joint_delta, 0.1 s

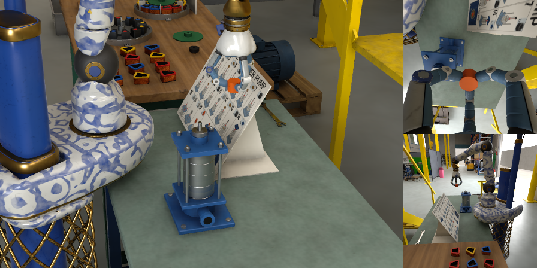R joints 42 1 -19 114 1 65 -8, 236 -307 311, 1 0 -100, 60 -80 1, 25, tips 0 -22 132, 17 10 131, -18 10 132. Torso joints 570. Base. Camera -862 -1269 958, 63 62 -47, 70 -71 2

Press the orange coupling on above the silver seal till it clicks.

R530459467543480500476486t500519488i477486481m524486479
